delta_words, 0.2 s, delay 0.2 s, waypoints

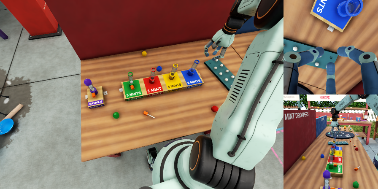R 398 523 529, 0 100 -1, -22 0 97, 31, tips 0 -24 147, 20 11 147, -20 12 146. Base. Head -14 62. Camera 685, 0 88 47, 100 0 0

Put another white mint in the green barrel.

R right 55 down 31 away 16 tipaway 0 open 1i499500500m501499500 B500500500 E501500
